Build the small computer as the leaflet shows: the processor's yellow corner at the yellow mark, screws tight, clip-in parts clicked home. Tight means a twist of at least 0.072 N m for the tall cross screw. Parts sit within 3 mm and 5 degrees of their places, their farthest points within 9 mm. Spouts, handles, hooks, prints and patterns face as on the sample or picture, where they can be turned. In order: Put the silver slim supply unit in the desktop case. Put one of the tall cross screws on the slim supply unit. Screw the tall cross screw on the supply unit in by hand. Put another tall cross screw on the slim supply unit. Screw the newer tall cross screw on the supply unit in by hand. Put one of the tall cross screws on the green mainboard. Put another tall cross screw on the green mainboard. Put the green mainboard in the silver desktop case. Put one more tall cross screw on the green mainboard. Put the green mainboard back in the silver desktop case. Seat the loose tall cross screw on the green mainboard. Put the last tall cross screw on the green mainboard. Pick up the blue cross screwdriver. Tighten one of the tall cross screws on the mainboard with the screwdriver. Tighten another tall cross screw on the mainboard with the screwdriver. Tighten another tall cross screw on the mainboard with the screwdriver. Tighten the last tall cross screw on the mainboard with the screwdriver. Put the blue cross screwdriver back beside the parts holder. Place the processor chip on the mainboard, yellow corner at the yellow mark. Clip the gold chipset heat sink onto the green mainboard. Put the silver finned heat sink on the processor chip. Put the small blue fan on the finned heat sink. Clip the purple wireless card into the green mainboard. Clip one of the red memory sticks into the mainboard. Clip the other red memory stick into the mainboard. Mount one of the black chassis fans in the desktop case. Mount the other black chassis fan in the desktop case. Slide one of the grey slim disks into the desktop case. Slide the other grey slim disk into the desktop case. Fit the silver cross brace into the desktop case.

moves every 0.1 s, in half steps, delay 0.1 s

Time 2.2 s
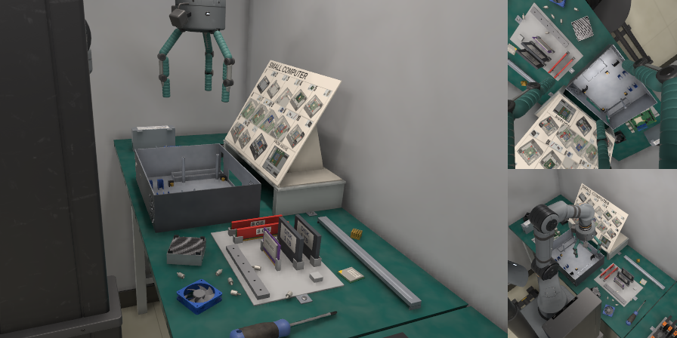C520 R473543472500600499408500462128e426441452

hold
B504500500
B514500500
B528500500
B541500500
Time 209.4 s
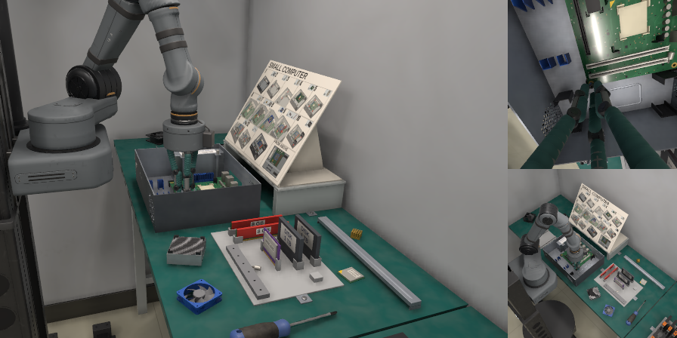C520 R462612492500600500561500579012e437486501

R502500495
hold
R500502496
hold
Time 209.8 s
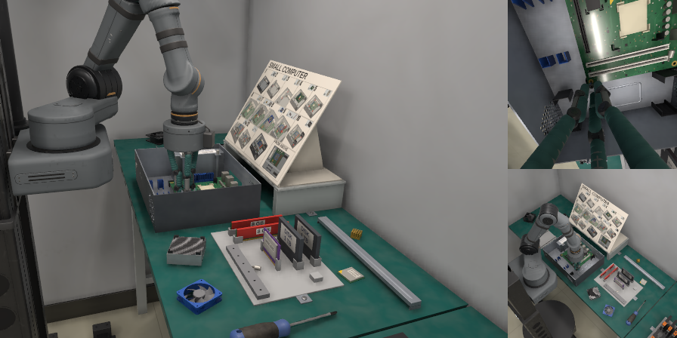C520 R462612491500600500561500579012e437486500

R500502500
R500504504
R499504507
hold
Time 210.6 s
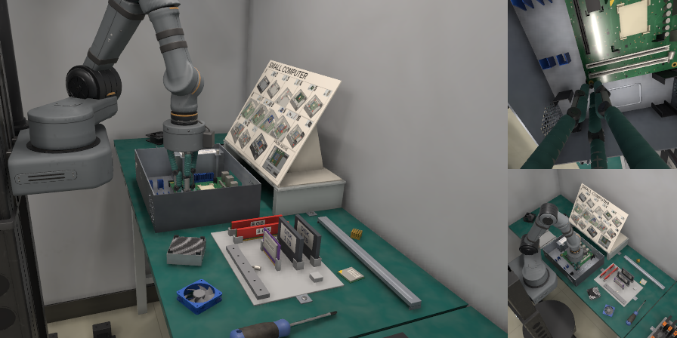C520 R462612491500600500561500579012e437486501

R500496500
hold
R500500500
hold
hold
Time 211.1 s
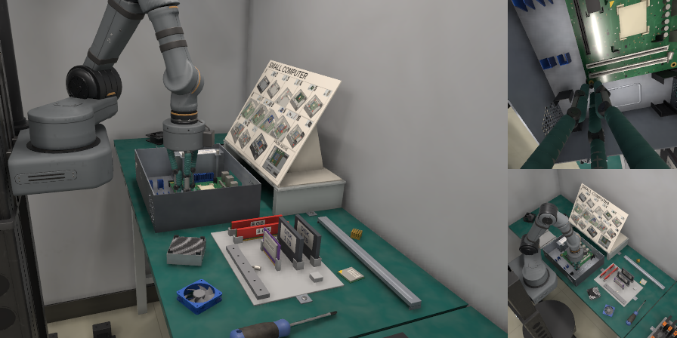C520 R462611492500600500561500579012e436485501

R500496500
R500494500
hold
R500498500
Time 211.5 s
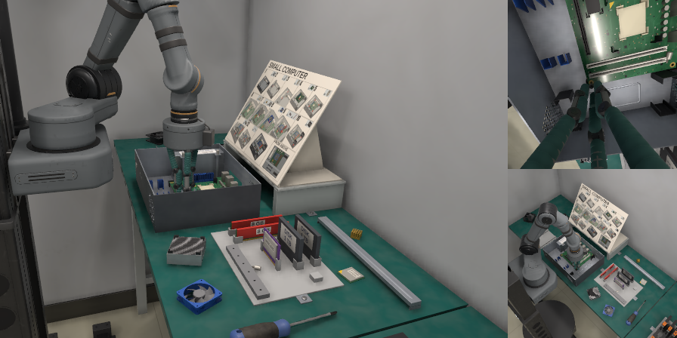C520 R462611492500600500561500579012e436485501

hold
hold
R499504503
R499508503
R499508503
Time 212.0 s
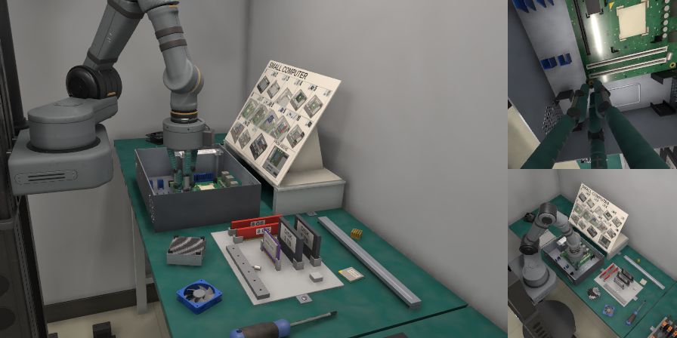C520 R461611492500600500561500579012e436485501

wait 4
R500502500
hold
hold
R500502500
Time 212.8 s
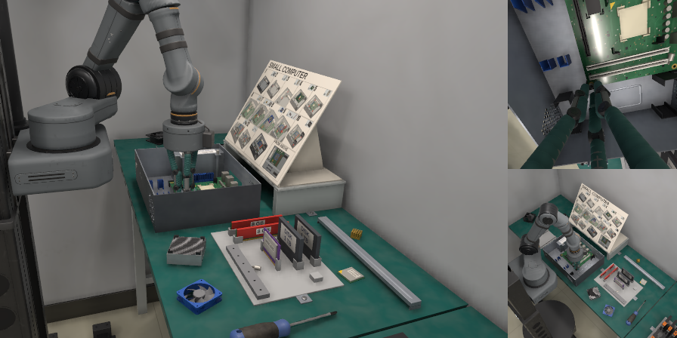C520 R461612492500600500561500579012e437486501

R500504500
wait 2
R501502497
hold
R502502495
R503502492
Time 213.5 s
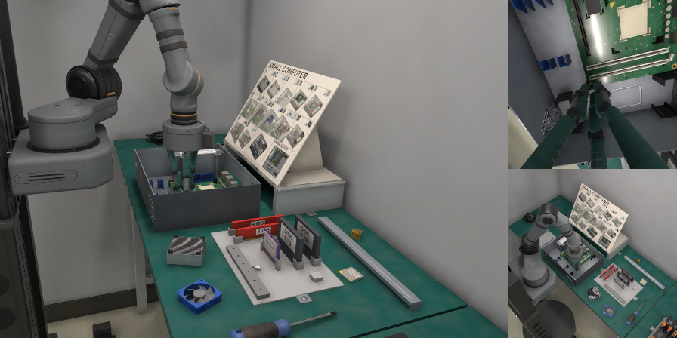C520 R461612492500600500561500579012e437486501

R503502492
R503502492
R501502497
R501504502
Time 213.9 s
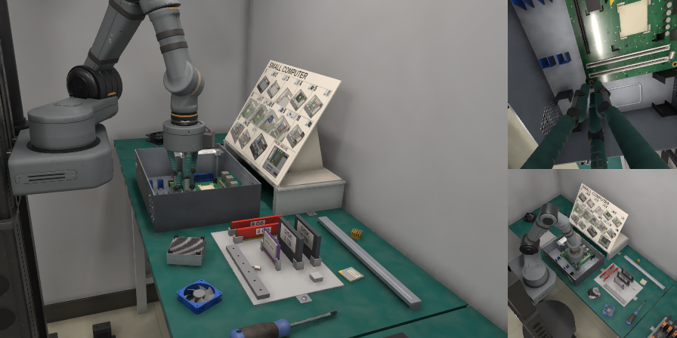C520 R462612491500600500561500579012e437486500

R500504504
R499504507
hold
R498504505
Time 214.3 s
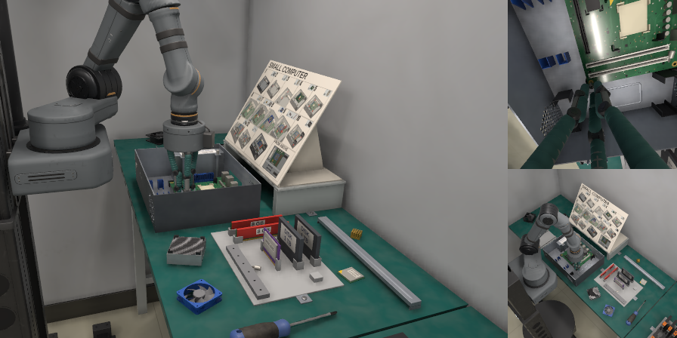C520 R462612491500600500562500579012e437486500

R499504503
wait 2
R498500501
R498498501
hold
